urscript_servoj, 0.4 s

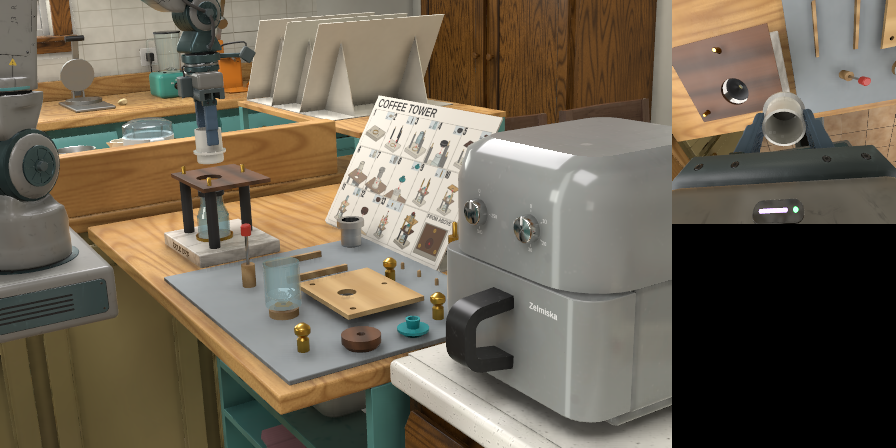R joints -32 2 -23 122 0 55 15, 417 62 1139, 1 -1 -100, -10 -99 0, 48. Torso joints 599. Base. Camera -154 -1482 1422, 46 85 -27, 87 -48 -5
servoj([-0.5634, 0.0355, -0.3947, 2.1358, 0.0082, 0.9665, 0.2676])
rq_move(143)
set_torso([0.599])
set_base([0.000, 0.000, 0.0000])

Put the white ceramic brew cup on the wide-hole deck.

servoj([-0.6122, 0.1691, -0.2797, 2.0286, 0.0578, 0.9444, -0.0468])
rq_move(166)
set_base([0.000, 0.000, -0.0002])
